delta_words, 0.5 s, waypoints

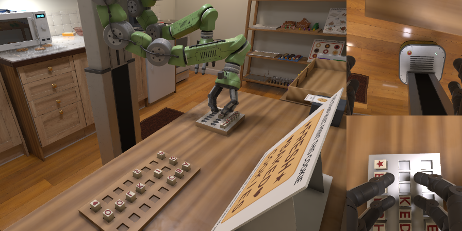R 176 422 863, -28 88 -37, -80 0 60, 25, tips 18 -20 146, 18 21 147, -18 20 147, -18 -21 147. L 158 359 1226, 0 100 0, -46 0 -89, 126, tips 18 74 147, 18 -74 147, -18 -74 147, -18 74 147. Base. Camera 486, -1 46 89, 100 2 0

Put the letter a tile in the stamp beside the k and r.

R left 87 up 11 near 170 tipaway 0i500500500m500500500r500501500 L right 0 tipaway 0 B500500500
